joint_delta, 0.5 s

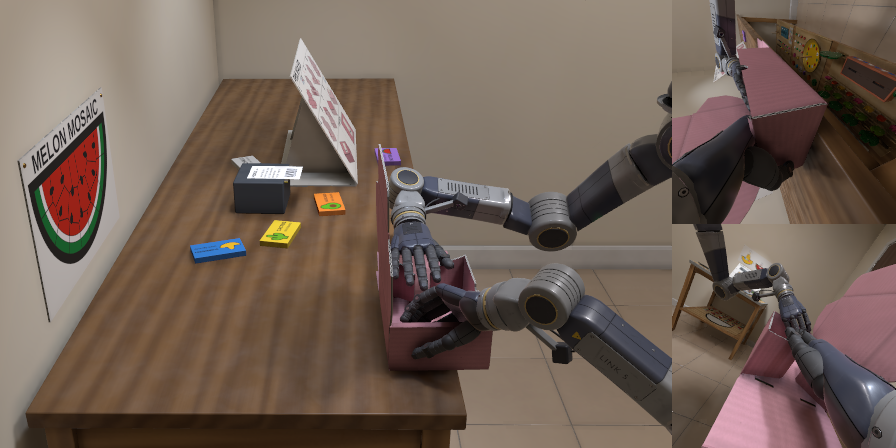R joints 25 50 -30 55 93 -97 -74, 534 -98 787, -11 53 -84, 6 85 52, 26, tips 52 105 74, 27 144 96, 4 149 108, -17 145 97, -40 124 83. L joints 45 43 -61 103 50 -61 -74, 571 111 818, 78 6 -63, -4 100 5, 12, tips 15 -36 122, 20 -63 124, 4 -64 124, -12 -63 122, -28 -65 110. Torso joints 414. Base. Camera 680 1062 1464, 1 -91 -42, -100 -1 -1

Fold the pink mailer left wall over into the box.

R496496495486491502498502t496499504i500499501m500503496r500500500l499496506 L502505504503510493500489t504480492i500513497m500506499r500504500l501504500 T499 B500500500
